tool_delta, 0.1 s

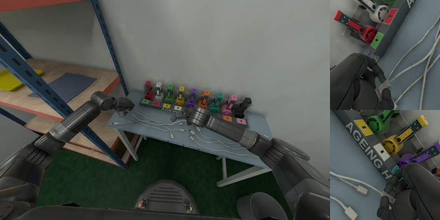R 136 545 380, 10 99 4, -3 -4 100, 0, tips 18 37 105, 18 57 108, 7 45 63, -11 43 56, -22 42 50. L -239 544 451, -15 98 11, -60 0 -80, 4, tips 18 -33 107, 19 -60 108, 6 -45 62, -10 -43 56, -22 -42 51. Base. Camera 579, 0 76 65, 100 0 0

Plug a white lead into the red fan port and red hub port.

R500500500500500500500t502514493i504484489m500499501r500500500l500500500 L500500500500500500496t501492496i501507497m500501500r500500500l501501500 B500500500
